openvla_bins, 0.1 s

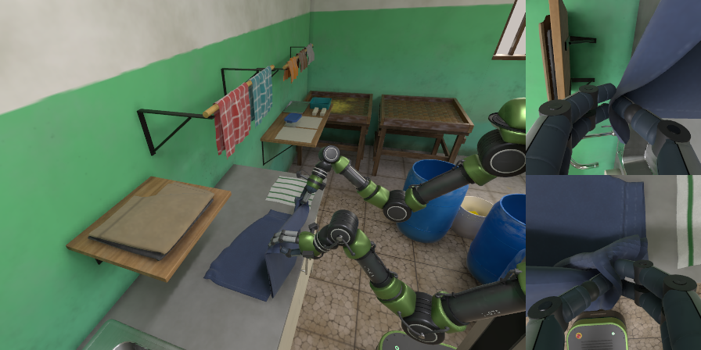R 178 114 1180, -31 71 63, 33 -54 77, 0, tips 0 -7 142, 12 9 145, -12 8 145. L 38 221 850, -89 9 45, 31 84 45, 0, tips 0 6 146, 12 -6 147, -12 -7 147. Base. Camera 1838, -5 -83 -56

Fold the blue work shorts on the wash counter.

128 128 128 128 128 128 0 128 128 128 128 128 128 128 128 128 128 128 129 128 128 128 0 128 128 128 128 128 128 128 128 128 128 128 128
